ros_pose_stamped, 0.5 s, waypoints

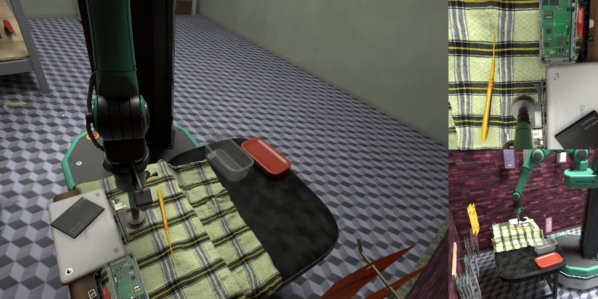R 501 111 513, -1 0 -100, 50 -87 -1, 0. Camera 825 207 1014, -75 14 -65, 6 99 14
pose: {position: {x: 0.5014, y: 0.1110, z: 0.5127}, orientation: {x: -0.966, y: -0.258, z: 0.003, w: 0.002}}
gripper: {position: 0.0000}

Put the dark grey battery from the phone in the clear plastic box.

pose: {position: {x: 0.5014, y: 0.1110, z: 0.5327}, orientation: {x: -0.967, y: -0.254, z: 0.003, w: 0.001}}
